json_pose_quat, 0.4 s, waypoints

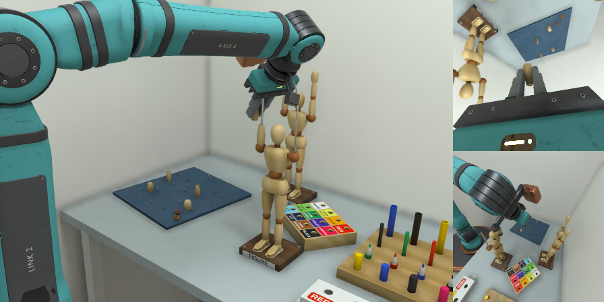R 632 3 296, 14 56 -82, -97 25 0, 17. Camera -200 -627 577, 71 61 -34, 66 -75 2
{"arm": {"position": [0.632, 0.003, 0.296], "rotation": [0.240, -0.586, 0.752, 0.185], "gripper": 0.017}}

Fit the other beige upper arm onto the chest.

{"arm": {"position": [0.578, -0.111, 0.388], "rotation": [0.238, -0.587, 0.751, 0.185], "gripper": 0.000}}
